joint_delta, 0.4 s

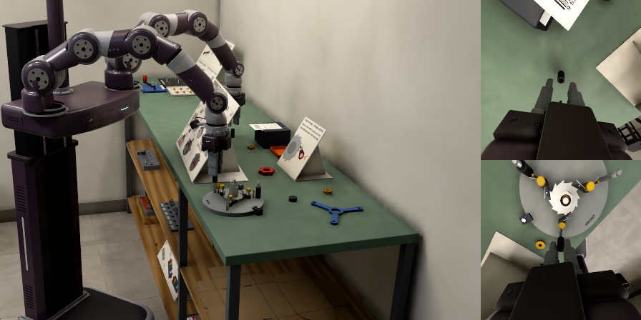R joints -28 56 16 63 0 45 28, 513 51 89, 0 0 -100, 0 -100 0, 15. L joints 64 51 24 65 0 39 -84, 271 631 64, 0 1 -100, -34 -94 -1, 32. Torso joints 797. Base. Camera 1349 -1484 756, -41 85 -34, 89 45 4

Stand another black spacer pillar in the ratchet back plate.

R499541509480496467509494 B500500500
